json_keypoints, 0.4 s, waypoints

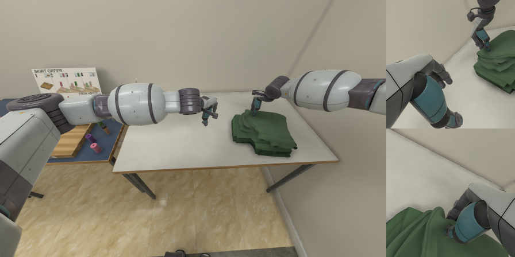R 868 -324 84, -15 1 -99, 98 -9 -15, 3, tips 21 45 153, 29 68 155, 6 68 154. L 694 -25 186, 18 -12 -98, -92 34 -21, 75, tips 21 -10 153, 30 -105 155, 6 -106 154. Base. Camera 192 8 661, 65 7 -76, 11 -99 0
{"right": {"points": [886.4, -325.5, 202.4, 857.3, -322.7, 85.5, 879.7, -324.7, 82.1], "thumb": [21.5, 45.0, 153.2], "index": [29.0, 67.9, 155.0], "middle": [6.2, 68.4, 154.4]}, "left": {"points": [673.0, -10.3, 302.9, 650.7, -8.6, 175.8, 737.5, -40.9, 195.5], "thumb": [21.2, -10.3, 153.2], "index": [29.7, -105.3, 154.6], "middle": [5.7, -105.5, 154.2]}, "base": [0.0, 0.0, 0.000]}

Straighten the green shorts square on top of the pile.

{"right": {"points": [882.4, -315.2, 203.1, 854.5, -313.4, 86.0, 874.3, -314.5, 83.0], "thumb": [24.4, 71.0, 142.6], "index": [28.8, 49.1, 147.2], "middle": [6.6, 59.8, 150.3]}, "left": {"points": [673.2, -10.0, 302.8, 650.3, -8.5, 175.7, 737.8, -40.6, 195.3], "thumb": [21.3, -10.0, 153.2], "index": [29.7, -105.5, 154.6], "middle": [5.7, -106.3, 154.2]}, "base": [0.2, 0.0, 0.000]}
